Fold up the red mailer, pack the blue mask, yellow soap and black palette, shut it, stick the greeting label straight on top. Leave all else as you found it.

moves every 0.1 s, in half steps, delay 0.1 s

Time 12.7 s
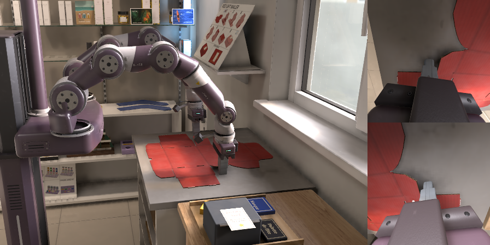C518 R531648561499598518522517404000e481543542 L512648645507598484521482404000e462539643

R490478516535498508500 L501476482467502491500
R491470520537498508500 L504468479464502490500
R491466528535498508500 L506464472465502492500
R490464539522498505500 L509464460478500495500
R488464548 L510466451
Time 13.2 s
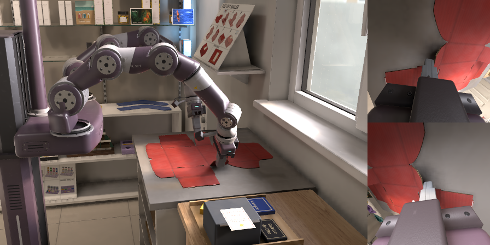C518 R529641568493589544522545413000e481542537 L514640638513590458519456412000e460538647

R486474553490500498500 L509474447510500502500
R486488553474502493500 L510486446525500506500
R485502555471502493500 L512502444529500507500
R485514558475502494500 L513516443525500506500
R487528551483500495500 L511528450517500502500
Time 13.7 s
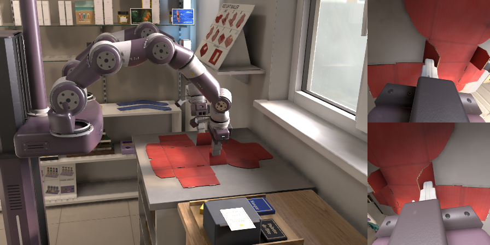C518 R525639582497596527522527406000e477538551 L517638623509596475520473406000e462535632

R490534539492500496500 L507534461508500501500
R492536525 L504536473
R495532517503500500500 L503532485497500500500
R496520508 L499520493
R497502500 L497502500
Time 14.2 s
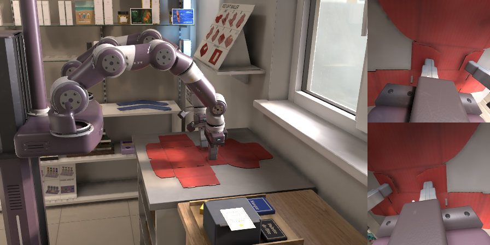C518 R524647589498597524523524406000e477543557 L518646617508597478521476405000e465540628

R500474487493500498500 L494472512508500501500
R505444468485502497500 L490444529515498503500
R506436447482502497500 L482436548518498503500
R504450428480500498500 L473450565519500505500
R494472413482500499500 L456472576518500509500
